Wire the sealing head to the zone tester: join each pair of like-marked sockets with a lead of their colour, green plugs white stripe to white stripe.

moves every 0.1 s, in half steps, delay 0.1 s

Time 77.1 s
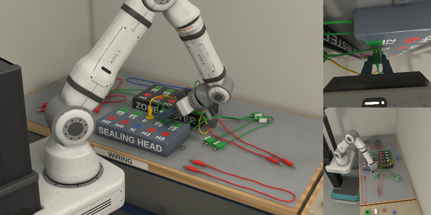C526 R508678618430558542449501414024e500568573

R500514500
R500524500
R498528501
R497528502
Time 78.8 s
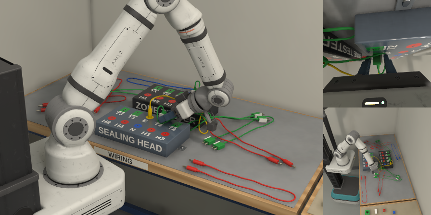C526 R508681618431559542449501414039e502570574

hold
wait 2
R506486495
R515466491
R522442486
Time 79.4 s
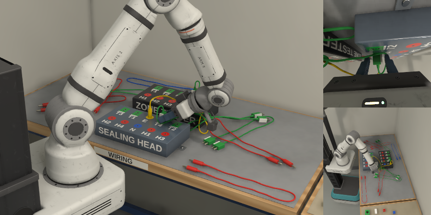C526 R509680618431559542449500414040e502569573

R525426483
R521416489498498501500
R517418492497496502493
R518436494488492504500
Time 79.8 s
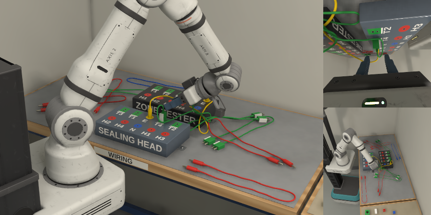C526 R513666615431559541449500414040e495564569

R524458492480486507500
R531480491473482508500
R535494490470480508500
R535504490471480505500
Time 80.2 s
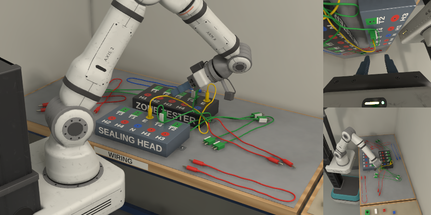C526 R518656613425560527457487411040e494564570

R537512489470478503500
R536520488468478502500
R536526488469480499500
R534528489470482498500
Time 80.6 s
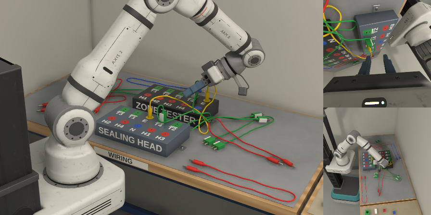C526 R526658611421562502471466411033e502571577

R533528490472482496500
R525522493479486496500
R516514495482496496500
R508504497459524489500
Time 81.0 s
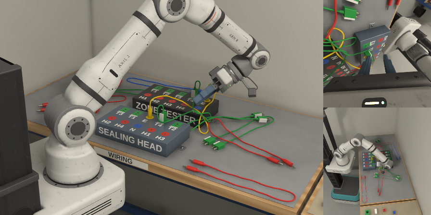C526 R533663609423561480481449416033e508579584

R502502499431550480500
R500500500418564475500
R499500498416568473500
R500498500416568473500
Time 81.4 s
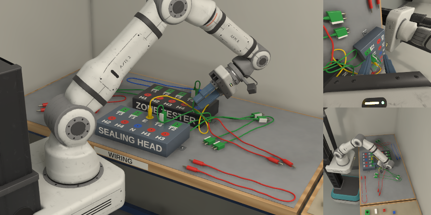C526 R534664608424561477454425453033e509580585

R500498500415566475500
R500500500415566475500
R500502500414568473500
R497500500415568472500
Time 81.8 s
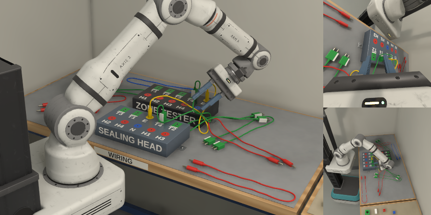C526 R534664608424561477435430529033e509580585

R500500500420562475500
R506504498445538484500
R515510496470510490500
R524520494480490493500
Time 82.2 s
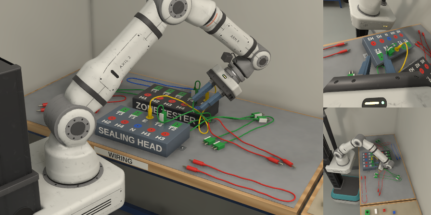C526 R534665608424561476450470581033e510580585

R533528490474482492500
R540536489470480490500
R540542489471482489500
R528554491478486491500
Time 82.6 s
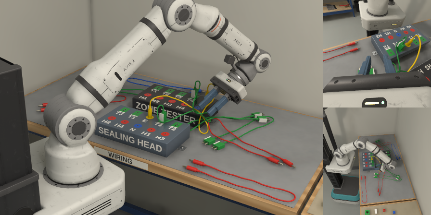C526 R541670607431559458441488580033e513588591

R520566493486490495500
R510560497493494498500
R502544499
R499522498
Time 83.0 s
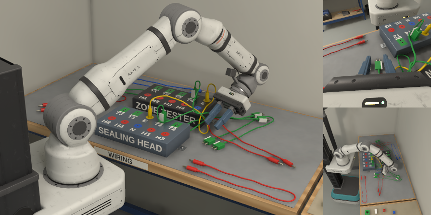C526 R546682605437556446435500576033e518597596

R500508500
hold
hold
R496512501500498500500
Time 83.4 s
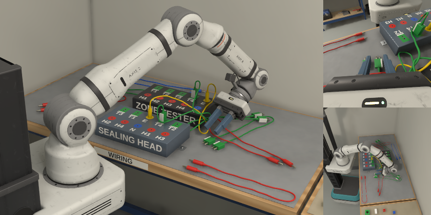C526 R546685605437556446435500576033e519599597

R493526500500496500500
R493532500500496500500
R497530500
R499526498
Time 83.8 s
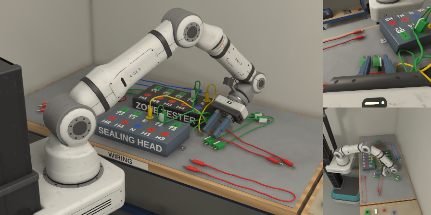C526 R545690606438556445433500575033e519601598

R499520498
R499514498
R500510500
hold
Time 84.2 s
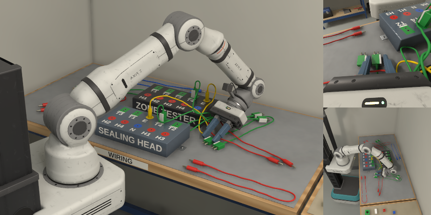C526 R544694605438556445433500574033e520603599

hold
R500504500500500500467
hold
hold
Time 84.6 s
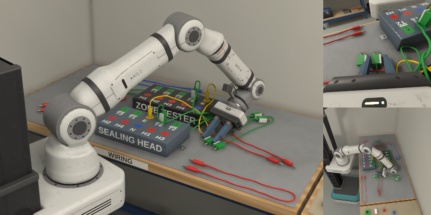C526 R544694605438555444433500574033e520604599

hold
hold
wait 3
R500486500
R500466500
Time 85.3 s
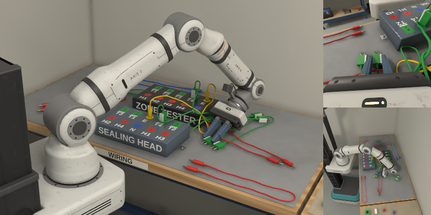C526 R545694605438555444433500574024e520604599

R500432500
R498410504502500499500
R493406518506496495500
R486418534513492490500
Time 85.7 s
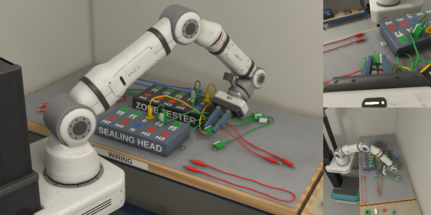C526 R545682606439556445433500574024e517596597

R478436557521490484500
R474450571527488482500
R470458576531490481500
R472464575531492484500
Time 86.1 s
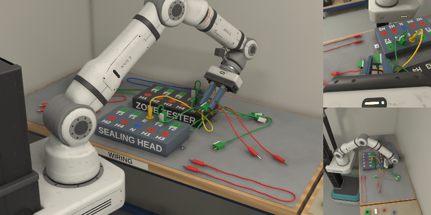C526 R541668616449569449428498569024e506584596

R478474557526496488500
R487484538520492497500
R493492518527464515500
R499498506539432531500
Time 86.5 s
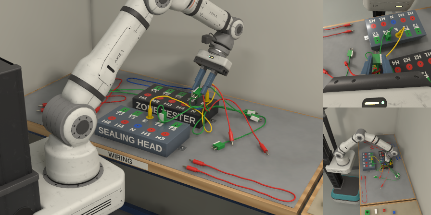C526 R536662629458582461424491564024e497577596

R500500500543416540500
R502498499545414541500
R500500500545412541500
R500500500545412541500
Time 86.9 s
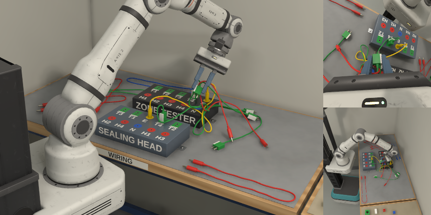C526 R536662629458582462410458509024e497576596

R499500498545412541500
R498498501544418537500
R494494512533446523500
R490488526522478506500
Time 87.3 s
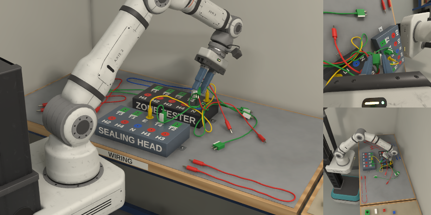C526 R536662629458583462440444443024e497576596

R481478550524496494500
R474470568532500493500
R467468581538500494500
R465470585540500497500
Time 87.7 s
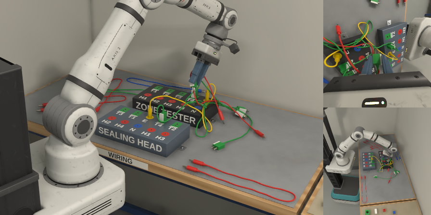C526 R532658639462589474447457428024e492572595

R463476586540500499500
R463484586541502504500
R463496586542502508500
R463506586540500512500
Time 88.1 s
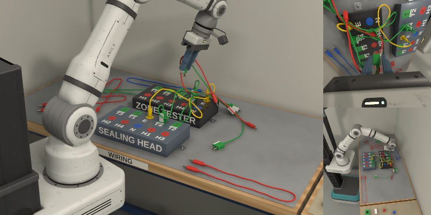C526 R525653657463593501446479418024e486569593

R464528581535500513500
R468550570533500513500
R477572548523500510500
R486582528513500507500
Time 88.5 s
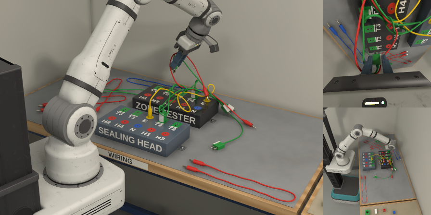C526 R518659674456586524448497415024e487571597

R493572513
R498550504
R499524498
hold
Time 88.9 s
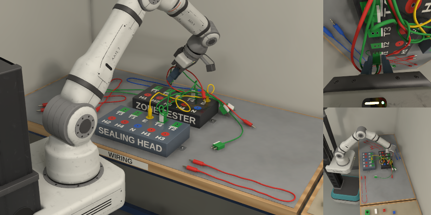C526 R516673678453583529448500415024e491576602

hold
hold
hold
R499506498
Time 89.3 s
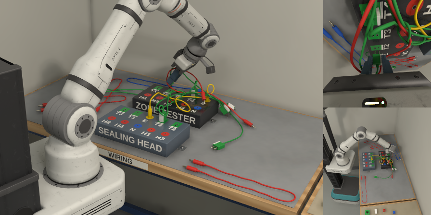C526 R516674678453583529448500415024e491577602

R497512500
R497514500
R500512500
R500510500
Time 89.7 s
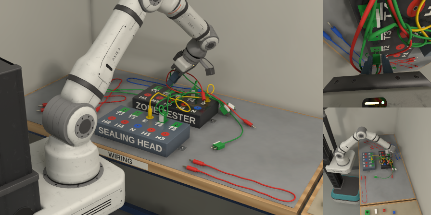C526 R516676678453583529448500415024e492577603

R500510500
R500510500
R500508500
hold
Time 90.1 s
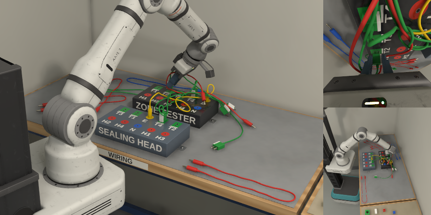C526 R516678678453583529448500415024e492578603

hold
hold
R499516498
R499524498
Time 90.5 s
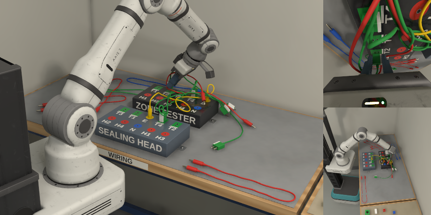C526 R516678678453583529448500415024e492578603

R497530500
R496532501
hold
hold
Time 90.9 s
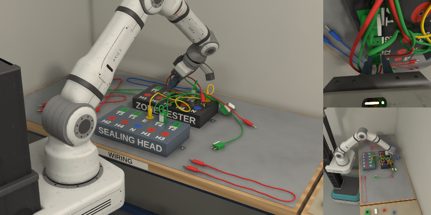C526 R516680678452583530448501415024e493579604

R498510501
R500500500
R500496500
hold
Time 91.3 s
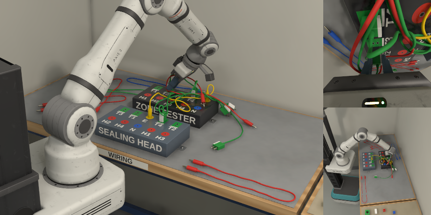C526 R516681678453583529448500415024e493579604

hold
R500502500
R500506500500500500516
hold
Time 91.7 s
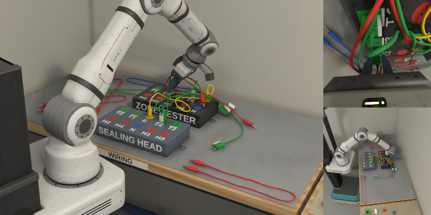C526 R516681678453583529448500415024e493579604

hold
hold
R499502498
hold
